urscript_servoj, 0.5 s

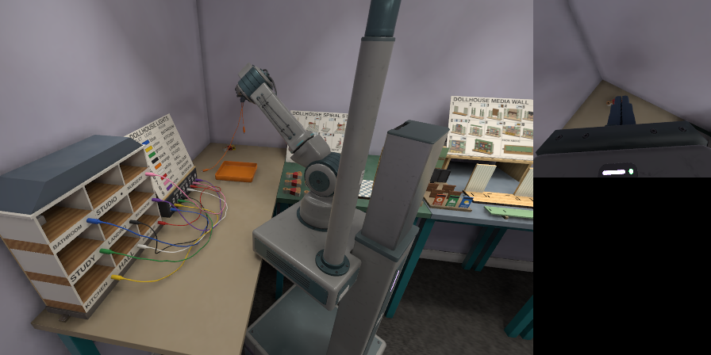R joints -8 52 -61 67 -106 -42 140, 793 -283 1134, 71 -26 -65, -35 -94 0, 1. Torso joints 517. Base. Camera -278 611 1426, 61 -62 -49, -71 -71 2
servoj([-0.1399, 0.9055, -1.0721, 1.1607, -1.8583, -0.7289, 2.4366])
rq_move(253)
set_torso([0.517])
set_base([0.000, 0.000, 0.0000])

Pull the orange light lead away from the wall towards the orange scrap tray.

servoj([-0.1024, 0.8769, -1.1326, 1.0846, -1.9139, -0.8143, 2.5261])
rq_move(255)
set_base([0.000, 0.000, -0.0004])
